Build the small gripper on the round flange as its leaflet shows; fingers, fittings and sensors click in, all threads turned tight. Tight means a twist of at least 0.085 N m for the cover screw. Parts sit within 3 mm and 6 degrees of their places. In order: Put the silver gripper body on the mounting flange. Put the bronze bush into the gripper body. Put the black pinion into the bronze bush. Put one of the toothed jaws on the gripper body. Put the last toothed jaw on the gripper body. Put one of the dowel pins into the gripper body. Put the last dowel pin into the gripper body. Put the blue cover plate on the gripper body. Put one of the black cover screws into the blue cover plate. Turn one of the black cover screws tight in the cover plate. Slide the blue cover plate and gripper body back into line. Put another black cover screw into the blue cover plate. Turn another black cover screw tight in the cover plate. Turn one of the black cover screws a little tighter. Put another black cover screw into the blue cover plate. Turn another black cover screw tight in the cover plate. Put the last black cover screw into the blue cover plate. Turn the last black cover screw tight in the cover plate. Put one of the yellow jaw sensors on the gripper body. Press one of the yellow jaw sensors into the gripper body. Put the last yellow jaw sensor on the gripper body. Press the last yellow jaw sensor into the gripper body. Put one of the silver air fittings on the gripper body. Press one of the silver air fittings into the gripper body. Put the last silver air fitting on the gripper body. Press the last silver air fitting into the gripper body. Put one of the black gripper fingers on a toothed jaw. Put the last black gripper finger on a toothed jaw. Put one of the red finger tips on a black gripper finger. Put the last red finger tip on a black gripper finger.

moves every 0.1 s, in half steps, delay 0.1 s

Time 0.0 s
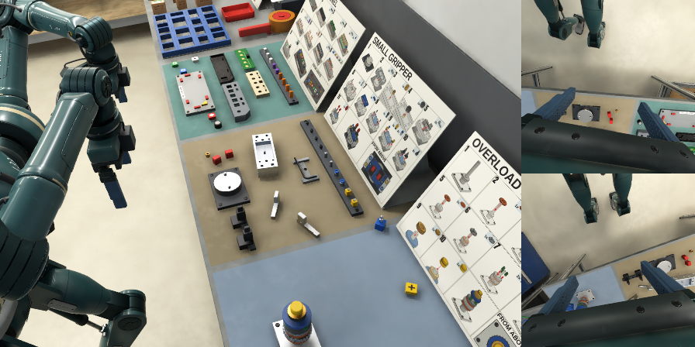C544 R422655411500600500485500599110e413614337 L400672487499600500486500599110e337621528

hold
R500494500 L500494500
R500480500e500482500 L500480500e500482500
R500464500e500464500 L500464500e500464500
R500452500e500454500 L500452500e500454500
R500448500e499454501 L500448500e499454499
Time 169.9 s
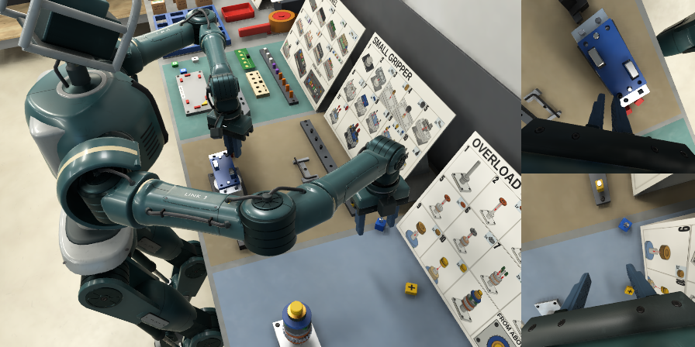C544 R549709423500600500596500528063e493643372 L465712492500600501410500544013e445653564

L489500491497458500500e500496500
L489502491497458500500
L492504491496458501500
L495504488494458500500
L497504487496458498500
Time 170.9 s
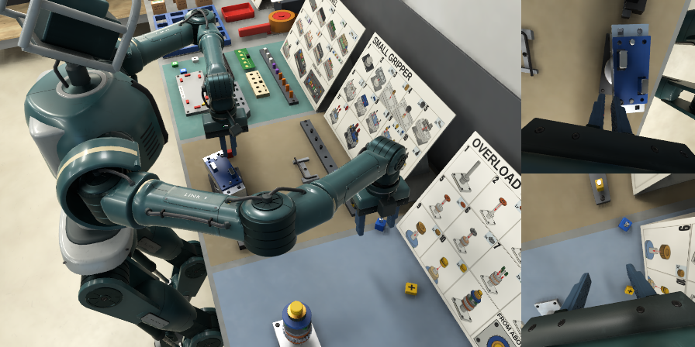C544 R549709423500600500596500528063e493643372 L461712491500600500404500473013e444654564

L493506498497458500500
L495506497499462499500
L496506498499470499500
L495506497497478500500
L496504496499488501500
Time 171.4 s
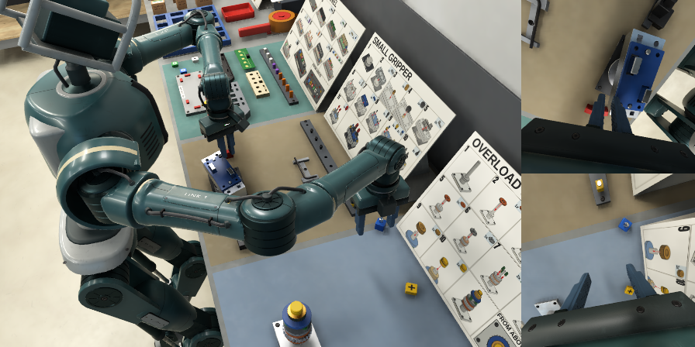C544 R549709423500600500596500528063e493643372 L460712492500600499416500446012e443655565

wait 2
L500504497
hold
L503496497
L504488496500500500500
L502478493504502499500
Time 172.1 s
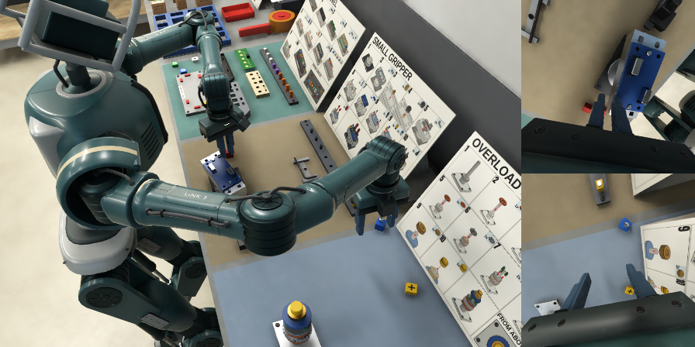C544 R549709423500600500596500528063e493643372 L460711491500600499416499445013e444654565

L497474487509502498540
L492480475516504494540
L488488465522506491540
L486498457519504494540
L489506451511502498540
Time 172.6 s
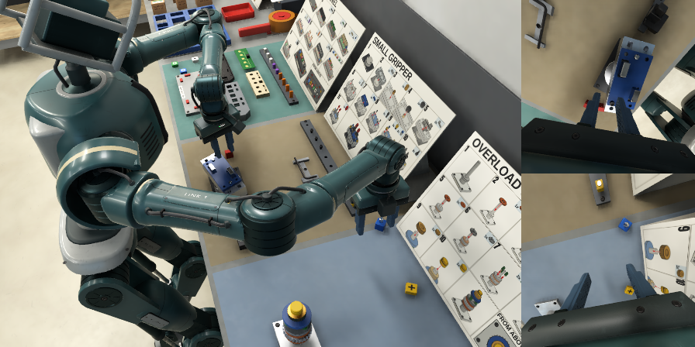C544 R549709423500600500596500528063e493643372 L458707485504599512415510449037e454650552

L493512453504502499536
L495512459e524498455
L496508474500500500500e514496471
Le505498490
hold
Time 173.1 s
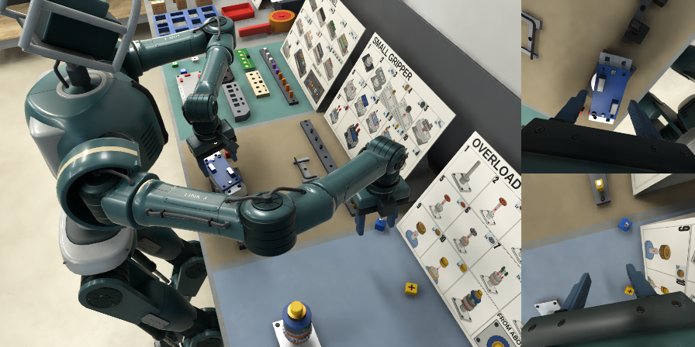C544 R549709423500600500596500528063e493643372 L457709476505599516414513450078e460650542

hold
hold
L501520504499498501492
L501538510
L501542510499498501500
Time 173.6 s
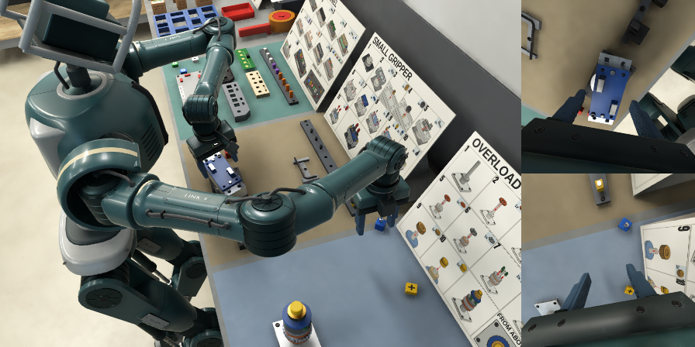C544 R549709423500600500596500528063e493643372 L457712476504599515415512449070e459652543

L501536507
L502530506
L501526504
L500514503
hold
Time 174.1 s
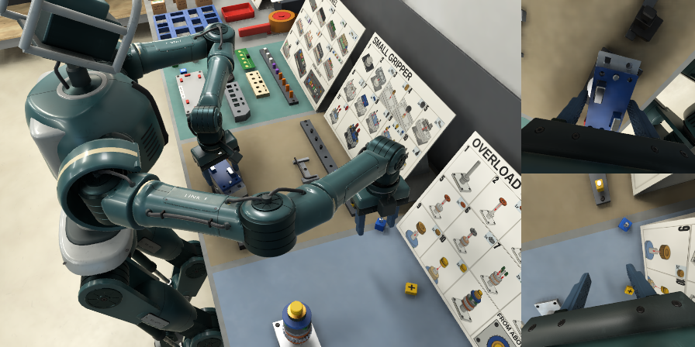C544 R549709423500600500596500528063e493643372 L457720478504599515415511448070e458656545

L500500500
L500500500500500500460
L500500500500500500460
L500500500500500500460
L499500499499500501460
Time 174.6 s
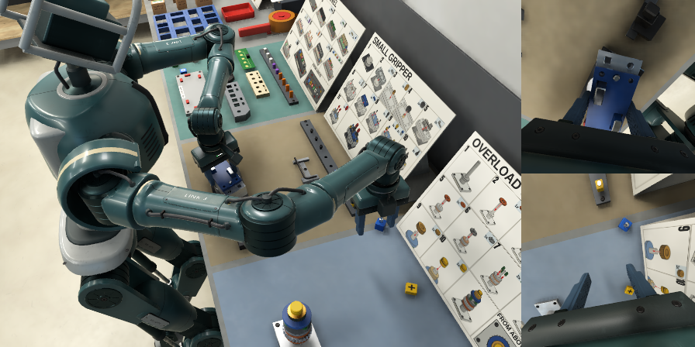C544 R549709423500600500596500528063e493643372 L457720478504599515415511448058e458656545

L499500499499500501490
L499500499499500501490
L499500499500500500490
hold
hold
hold
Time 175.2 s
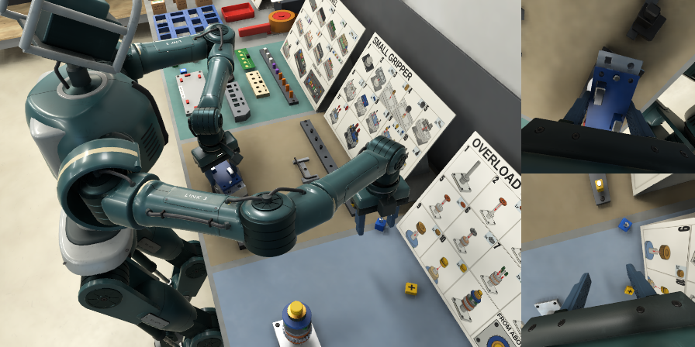C544 R549709423500600500596500528063e493643372 L457720478504599515415511448058e458656545

hold
L500500500497502505500
L501498499495504507500
L503496500494508508500
L503496500494512508500
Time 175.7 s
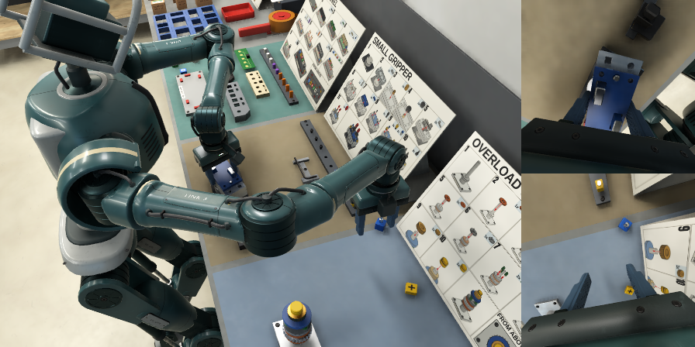C544 R549709423500600500596500528063e493643372 L457720479501599514414508449058e458657545

L504496502494514508500
L504496502494516505500
L504496502496518504500
L504496502497518503500
L506496500499518501500
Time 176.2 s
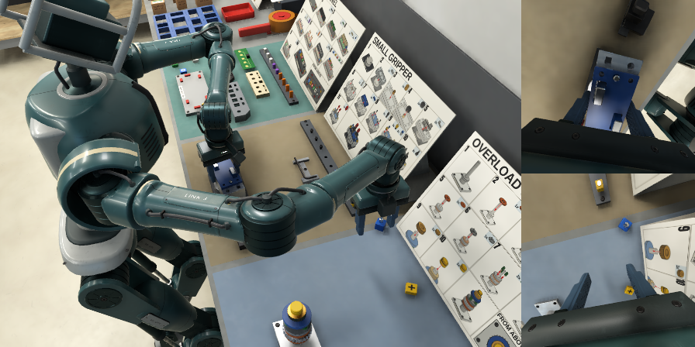C544 R549709423500600500596500528063e493643372 L458720479496599510407500463058e456657548

L504498499499518499500
L503498500499514499500
L501496499497510500500
L501494499
hold
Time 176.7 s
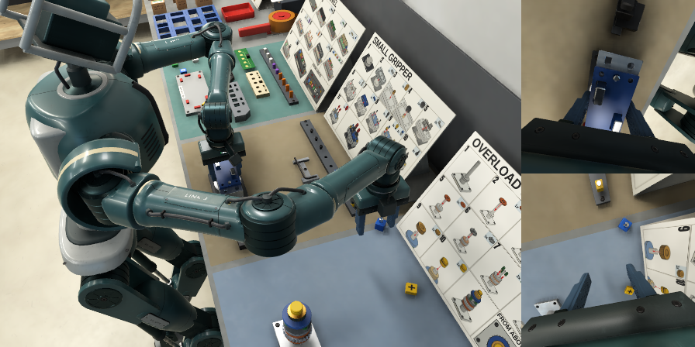C544 R549709423500600500596500528063e493643372 L459720479497600509404499474058e456657549

hold
L500494500497500497500
L500494500495500497500
L500496500492500497500
L501498501489500497500
L500498503489500497500
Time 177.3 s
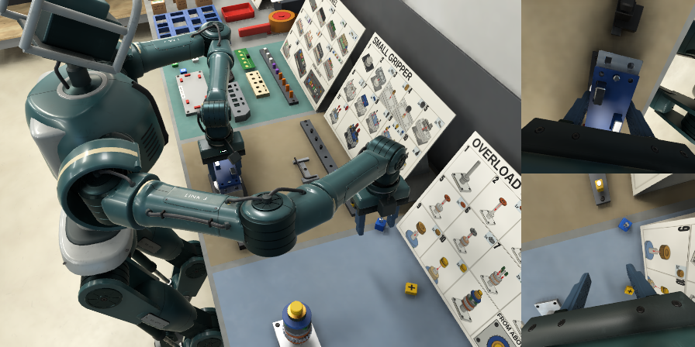C544 R549709423500600500596500528063e493643372 L459721480499600504404500474058e454658552

L500500503492500497500
L501502501495500497500
L500504500
hold
hold
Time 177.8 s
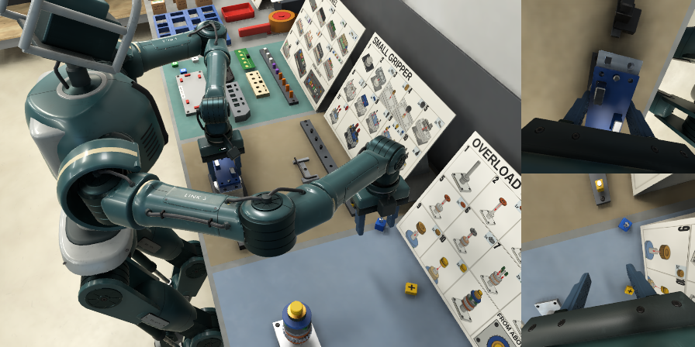C544 R549709423500600500596500528063e493643372 L459721480500600499404500474058e452659555

hold
hold
L500504500499500499510
L500504500499500499509
hold
hold
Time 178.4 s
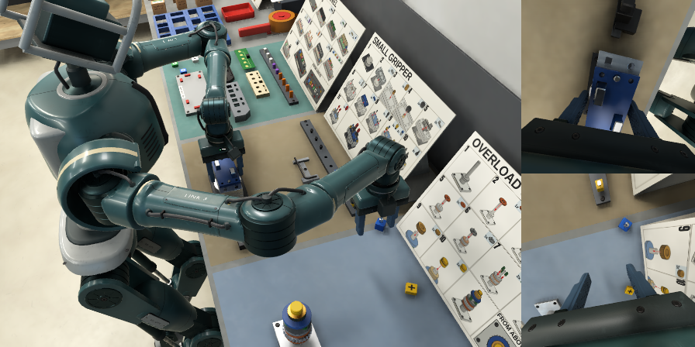C544 R549709423500600500596500528063e493643372 L459722480500600498404499474067e452659555

L500488500
L500468500
L500450500
L499442501
L498454510500494500500
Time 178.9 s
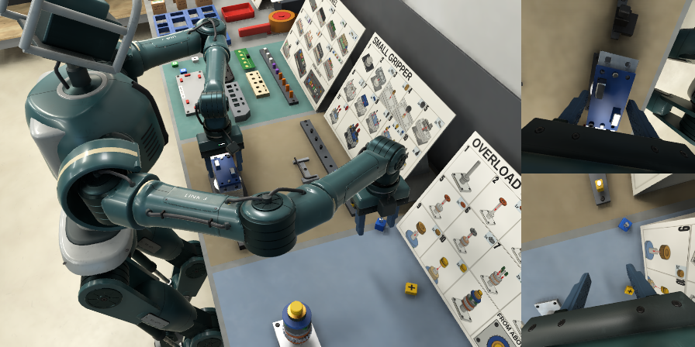C544 R549709423500600500596500528063e493643372 L459714480500600498404500474067e452654556

L500476524500484500500
L502492536501476501460
L502500541501474501460
L501502540500474500460
L501502540500474500460
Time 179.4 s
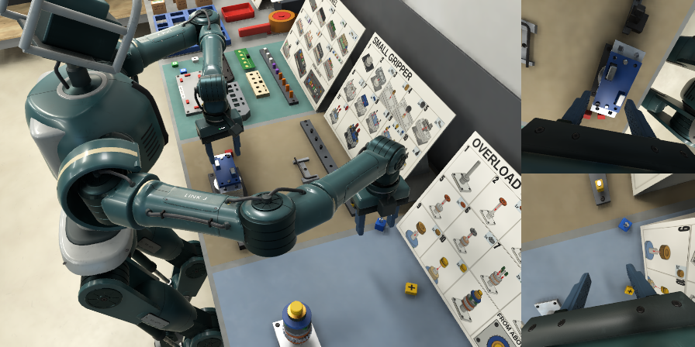C544 R549709423500600500596500528063e493643372 L459709487500600499410500457052e446652563

L501504531501478501465
L500508521501486501500
L501510510500492500500
hold
hold
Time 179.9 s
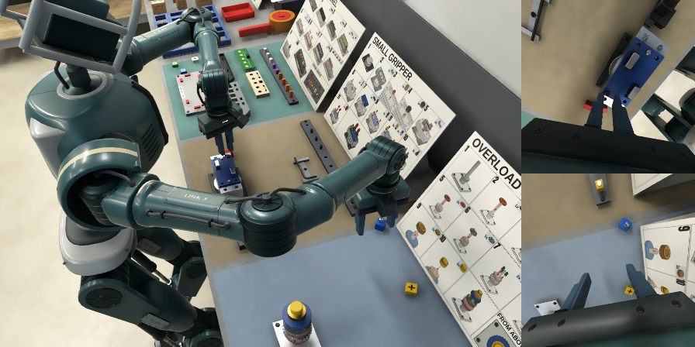C544 R549709423500600500596500528063e493643372 L459711493500600499417499444012e441653567

hold
L514484509500492500500
L534472523500482500512e490480509
L563482543500464500500e484480515
L587502559500448500500
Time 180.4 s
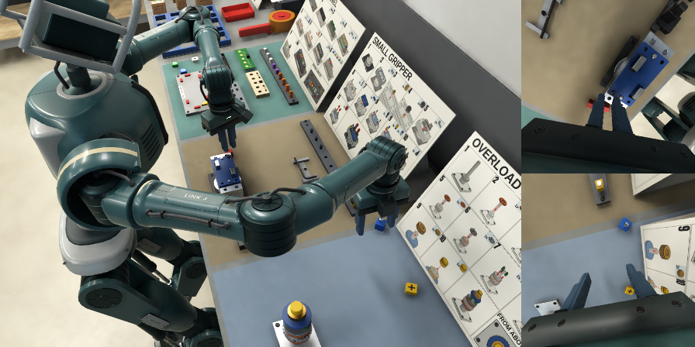C544 R549709423500600500596500528063e493643372 L464707496500600499422500437023e440650569

L600516567500440500500
L604520568500438500500
L604524568500438500500
L604524568500440500500
L602522567500440500500
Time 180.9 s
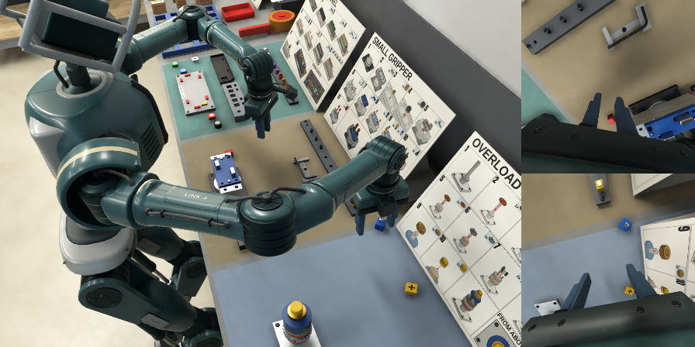C544 R549709423500600500596500528063e493643372 L491712514500600499467499406024e440653568

L601524565501440499500
L600526564500440497500
L593530559500444497500
L571530547501458499500
L547528528501472499500
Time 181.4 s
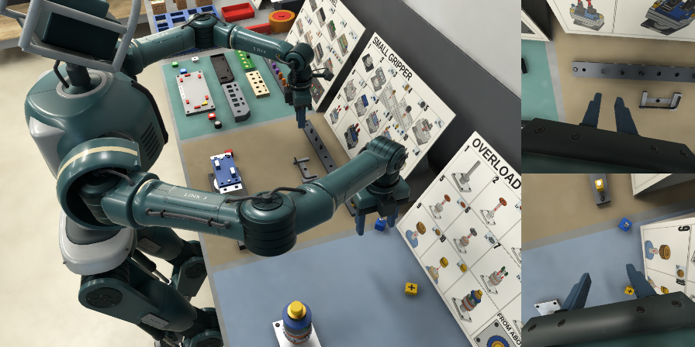C544 R549709423500600500596500528063e493643372 L514718530500600499515499401024e447656562

L523518511
L508508503
hold
L500500500500500500500
hold
hold
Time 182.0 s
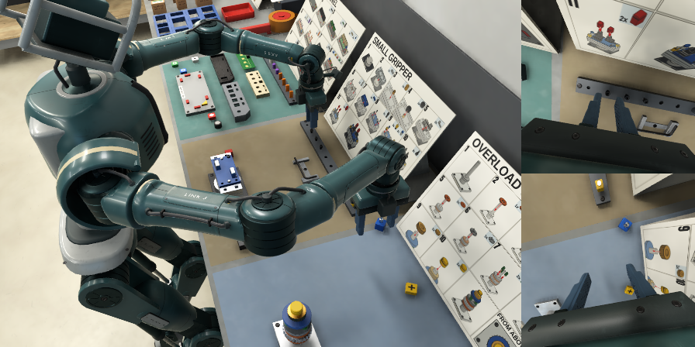C544 R549709423500600500596500528063e493643372 L521722534500600499527499404024e450658557

hold
hold
L500514500
L500528500
L499532501
L499526501
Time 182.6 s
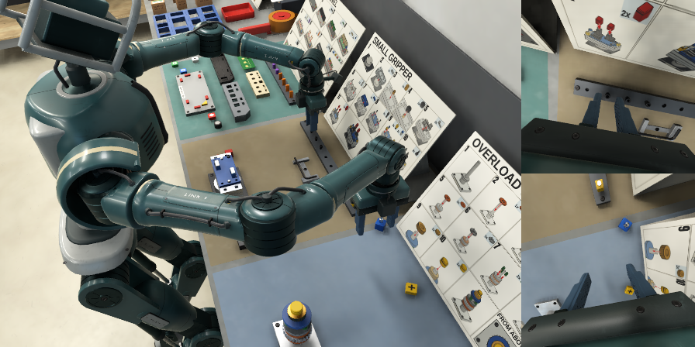C544 R549709423500600500596500528063e493643372 L521727534500600499527499404024e450660557

L500516500
L501506499
hold
L500500500500500500476
hold
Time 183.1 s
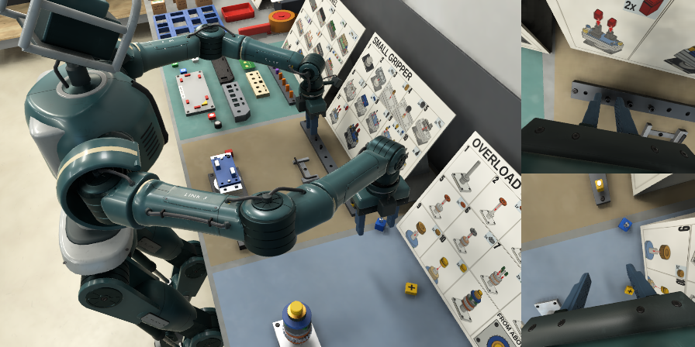C544 R549709423500600500596500528063e493643372 L521729534500600499527499404019e450661556

hold
hold
hold
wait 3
L499476499
L495452494500498500500
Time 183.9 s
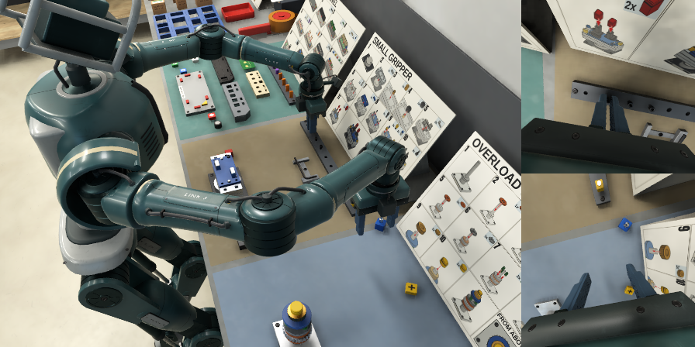C544 R549709423500600500596500528063e493643372 L521729534500600499527499404008e450661557

L480432478500490500500
L460430458500482500500
L443442439500476500500e479468527
L431462428500470500500e482478522
L424478420500468503500e486488515
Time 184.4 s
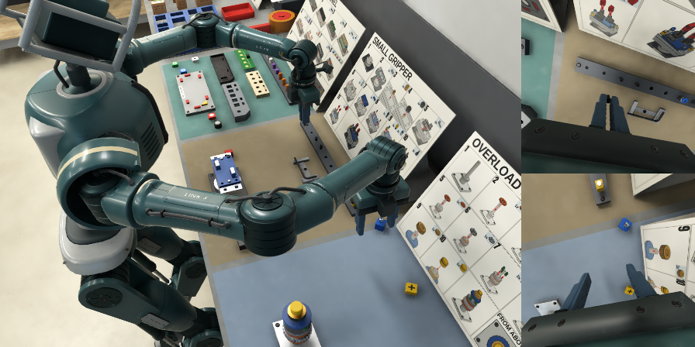C544 R549709423500600500596500528063e493643372 L511713523501600499540499408008e446653563

L424482418500468503500e494494505
Re500504500 L424484418500466503500e499494501
L423484416499466501500e506492495
L423486416499466501500
L426480416499468501500
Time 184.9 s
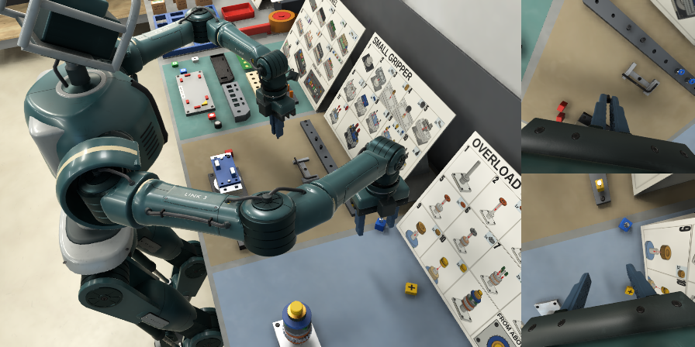C544 R549709423500600500596500528063e493643372 L491708502501600499566499425008e446651562

L423484416499468501500
L423484416499468501500
L423486416499466501500
L424490418500466500500
L424496418500466500500
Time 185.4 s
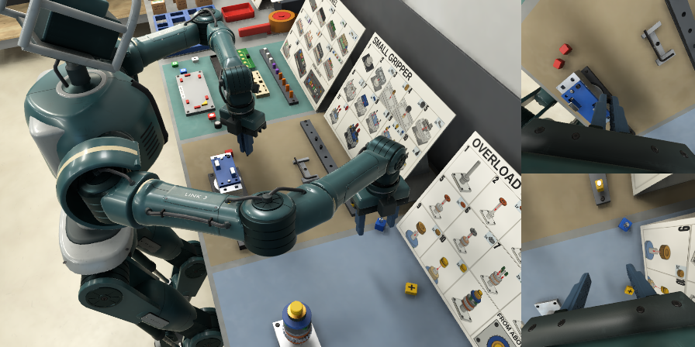C544 R549709423500600500596500528063e493643372 L470703480500600499585499448008e454650552

L429506424499470501500
L453526451499480501500
L479540476499490501500
L495528494e502512496
L500510500e500496500
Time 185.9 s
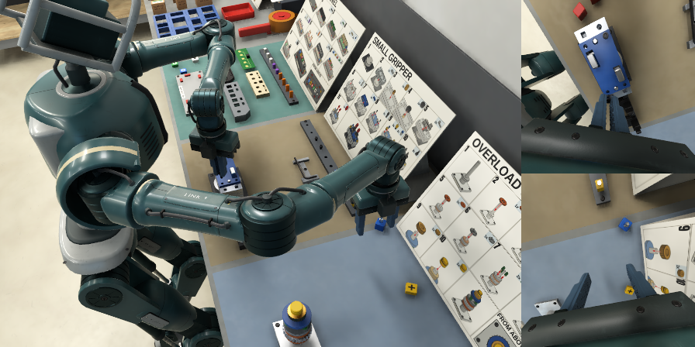C544 R549709423500600500596500528063e493643372 L458708467500600499593500464008e460653543

Le500494500
hold
hold
L501502501
L501506501500500503500
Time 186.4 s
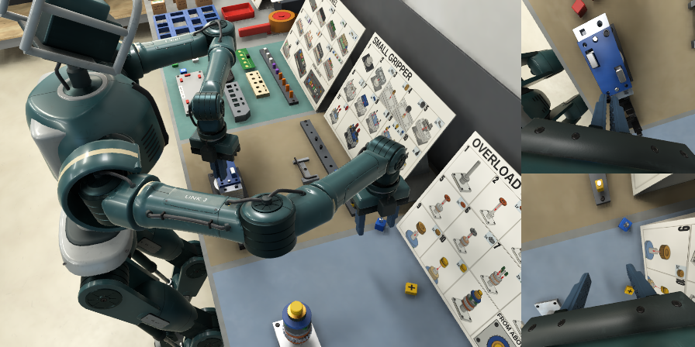C544 R549709423500600500596500528063e493644372 L458709467500600499593500464008e460652543

L499512501
L499518501
L499520501
L499518501
L500512500
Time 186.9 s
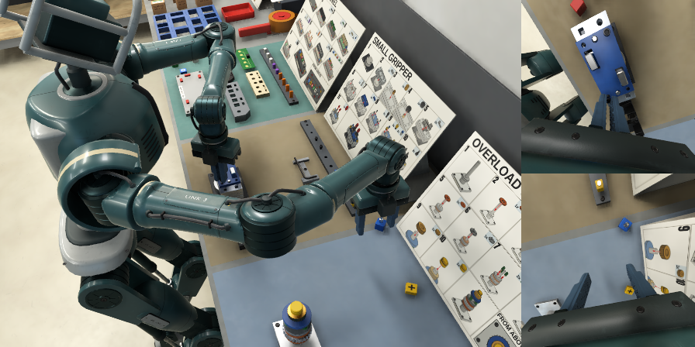C544 R549709423500600500596500528063e493644372 L457713467498600499593501464008e459655543

hold
hold
hold
hold
L500500500500548500500
L500500500501598499500
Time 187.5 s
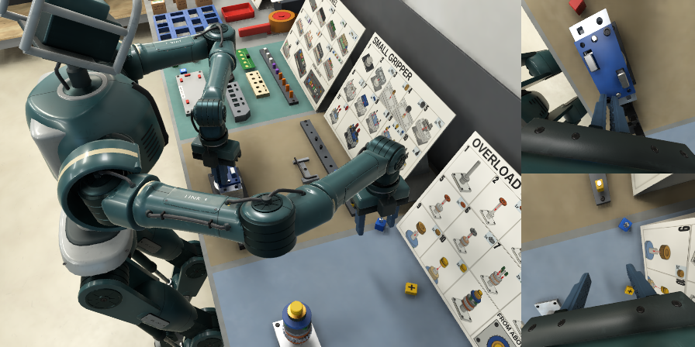C544 R549709423500600500596500528063e493644372 L457714467499600499588501453008e459655543

L500500500501620499500
L500500500499622499500
L500500500500620500500
L500500500500620500500
L500500500500620500500
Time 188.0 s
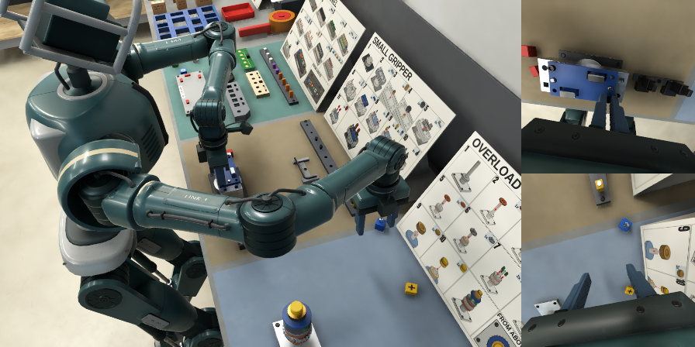C544 R549709423500600500596500528063e493644372 L457714468499600500498500400008e460653543

L500500500499620499500e500484500
L500500500499620499500
L500500500500622500500
L500500500501622499500
L500500500501622499500
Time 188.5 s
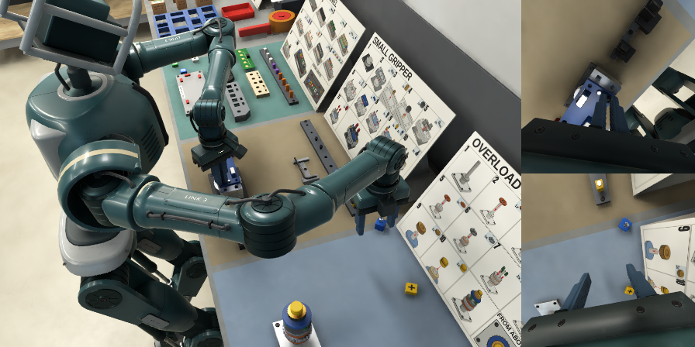C544 R549709423500600500596500528063e493644372 L457714468500600499410500457008e460650543

L500500500500620500500
L500500500500620500500
L500500500500620500500
L500500500500622500500
L500500500500622500500e500488497
